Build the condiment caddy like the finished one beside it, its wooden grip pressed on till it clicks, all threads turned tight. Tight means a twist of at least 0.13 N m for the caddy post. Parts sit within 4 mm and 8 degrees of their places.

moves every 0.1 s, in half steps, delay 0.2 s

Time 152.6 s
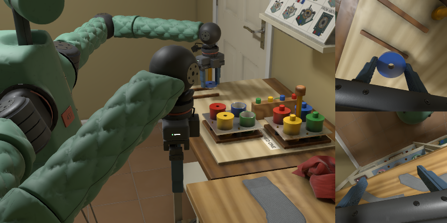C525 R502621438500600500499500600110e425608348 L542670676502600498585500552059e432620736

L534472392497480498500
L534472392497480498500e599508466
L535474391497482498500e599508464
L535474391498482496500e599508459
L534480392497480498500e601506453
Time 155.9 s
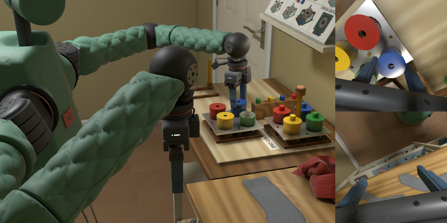C525 R502621438500600500499500600110e425609348 L560667621503600498561500579059e477626718

hold
hold
hold
L497500501
L499502502500500500513
L499502502
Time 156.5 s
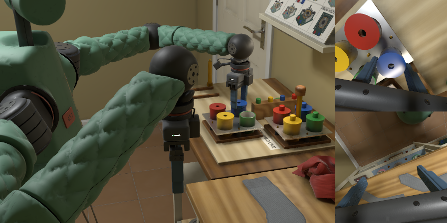C525 R502621438500600500499500600110e425609348 L560667621500600499561500579059e479626717

hold
hold
L497492501
L498464503
L501438510498498496500
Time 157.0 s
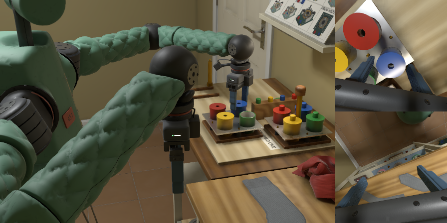C525 R502621438500600500499500600110e425609348 L561668621500600500561500579072e479626717

L517438534491494488500e476482516
L535458558485490479508e456486527
L551480575483486474500
L561498581483484471500
L566506580483486474500
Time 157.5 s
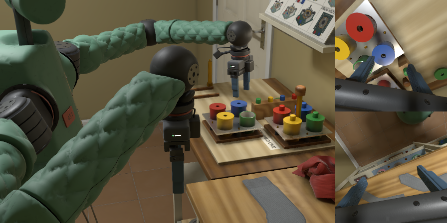C525 R502621438500600500499500600110e425608348 L564657627508599494558500581073e473622721

L573512581485488475500
L571524575488490481500
L569540572494492487500
L567552563498496492500e514514492
L568556555
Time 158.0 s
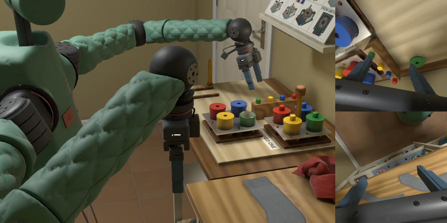C525 R502621438500600500499500600110e425609348 L584661650532593482547501588080e461626727

L578540542499500497500
L587524529
L575510515
L555508505
L528504500
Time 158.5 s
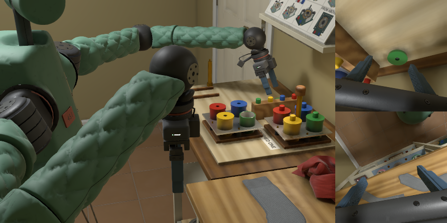C525 R502621438500600500499500600110e425608348 L602671661534592482547500588080e468629723

hold
hold
hold
hold
L500498500
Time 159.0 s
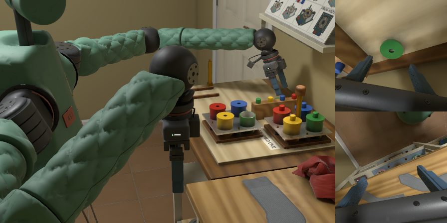C525 R502621438500600500499500600110e425608348 L610673662534592482547500589080e474631720

L501498498
L501496498
hold
hold
hold
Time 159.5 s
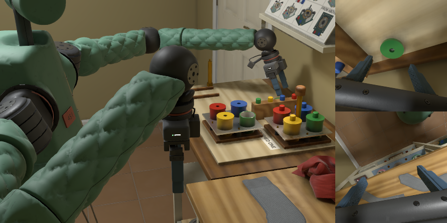C525 R502621438500600500499500600110e425608348 L611673662534592482547500588080e474631719

L495526497
L492552498
L494556499e506516494
L497538501
L497520501
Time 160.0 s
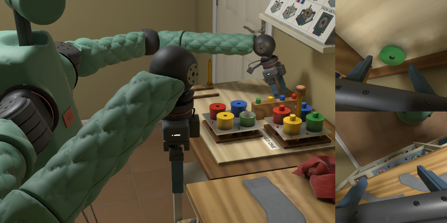C525 R502621438500600500499500600110e425608348 L610680662534592482547500588080e474633719

hold
hold
L498496499500500500470
hold
hold
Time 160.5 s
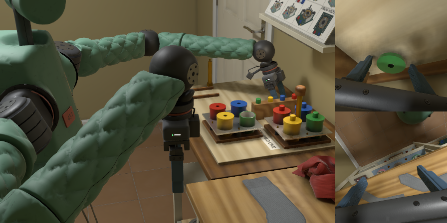C525 R502621438500600500499500600110e425608348 L610684662534592482547500588080e473634719

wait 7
L497496501
hold
hold
hold
L483472490499500497500
L466448479498500496500
L447432473497500493500
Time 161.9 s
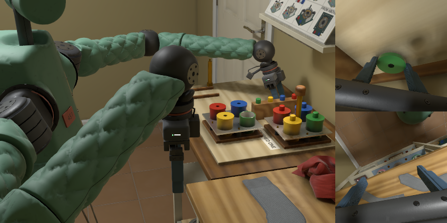C525 R502621438500600500499500600110e425608348 L609684661534592482547500588059e472634720

L435428465
L427428466
L431430463498500499500
L439438450e489482507
L445448432e505484499
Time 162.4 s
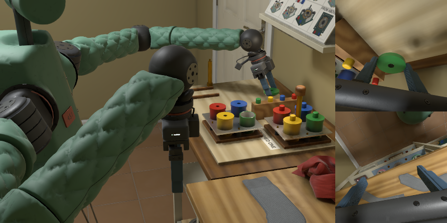C525 R502621438500600500499500600110e425608348 L594667653538590481546499589059e462628726

L458466414e525492489
L469480404
L470490398
L469496400
L462500405498500499500
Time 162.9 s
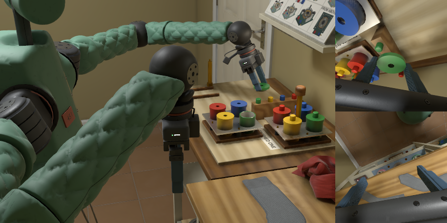C525 R502621438500600500499500600110e425608348 L583657633539590480546499589059e467626724

L452504408e536510479
L445508413498500496500e529508483
L445510420e530510481
L453516439498502496500e520516486
L468518460e511516493
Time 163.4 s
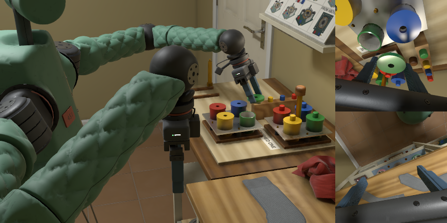C525 R502621438500600500499500600110e425608348 L571659608540589480546500589059e475628719

L483514482497500498500e505510496
L493504496
hold
hold
hold
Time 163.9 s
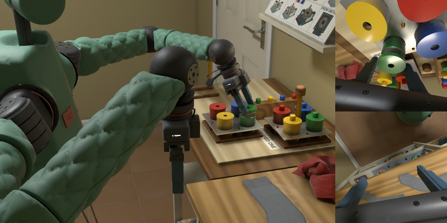C525 R502621438500600500499500600110e425608348 L566663600542588478546500589059e476630718

hold
hold
L498496503
hold
L498498503
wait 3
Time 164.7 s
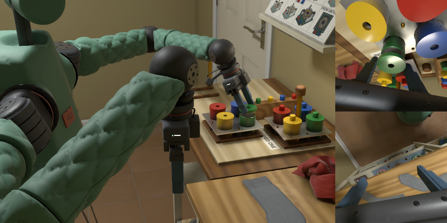C525 R502621438500600500499500600110e425608348 L566663600542588478546500589059e476630718

L499500502
L499504502
L499508502502500501500
L499508502
L498506503
L495504504
L493502503
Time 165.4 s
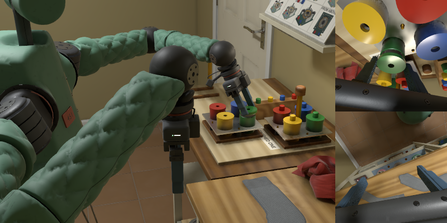C525 R502621438500600500499500600110e425608348 L566665600541589479546500589059e476631718

L493500503
L493500503501500503500
L496500502505500508500
L499500502505500510500
L500502500505500510500
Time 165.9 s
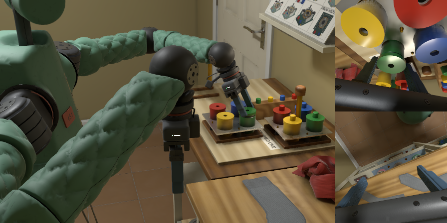C525 R502621438500600500499500600110e425608348 L565666601540589479546500589059e477631718

L500502500503500507500
hold
hold
L496500502
L499502502500500500513
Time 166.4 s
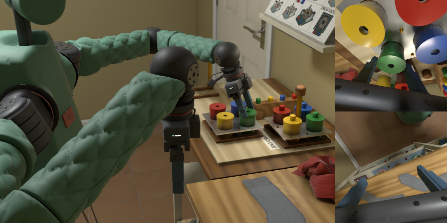C525 R502621438500600500499500600110e425608348 L566667601534592482546500589059e479631716

L499502502
hold
hold
L499492502
L500466504
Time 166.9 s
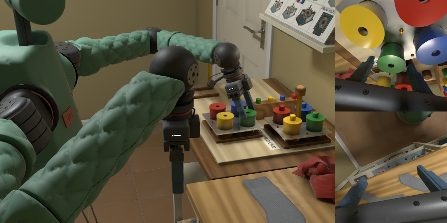C525 R502621438500600500499500600110e425608348 L566667601534592482546500589072e479631716

L501440510501496503500
L513430533503492507500
L526434558505490510467
L536456580506488513500e497474505
L541482587504486512500e495482504
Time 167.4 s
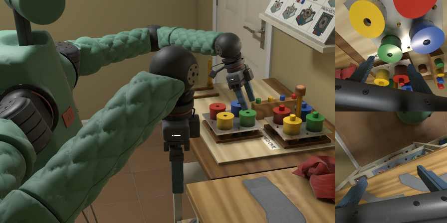C525 R502621438500600500499500600110e425608348 L568656605532594485543500590072e480626716

L544500594504486512500
L541512590504488512500
L528526566504490509500
L517536538
L507524516502496501500
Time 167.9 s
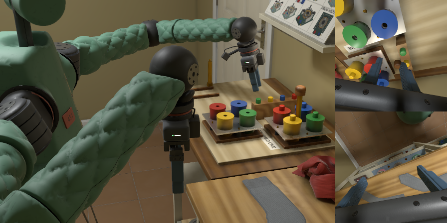C525 R502621438500600500499500600110e425609348 L579654627522597492532501595039e477624718

hold
L497498501
hold
L497502501
L498522499
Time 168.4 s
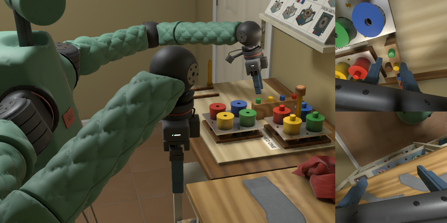C525 R502621438500600500499500600110e425609348 L581659631521598493530500595039e477625718

L498542499
L497546501
L496536502e501508498
L497520501
hold
